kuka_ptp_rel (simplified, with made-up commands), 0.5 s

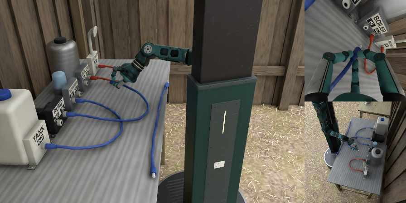R joints -57 -11 105 32 -60 49, 282 352 79, 58 56 -59, 82 -43 39, 16, tips 0 -15 150, 12 7 150, -16 9 151. Torso joints 789. Base. Camera -1008 478 686, 85 -20 -49, -25 -97 -3

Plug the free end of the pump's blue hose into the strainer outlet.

PTP_REL {A1 -0.29, A2 9.02, A3 -10.60, A4 8.48, A5 -9.26, A6 -19.88}
GRIP(0.2)
SET_thumb({thumb_x -1.0, thumb_y -0.9, thumb_z -0.1})
SET_index({index_x 1.1, index_y 1.1, index_z -0.1})
SET_middle({middle_x -1.0, middle_y 2.0, middle_z 0.0})
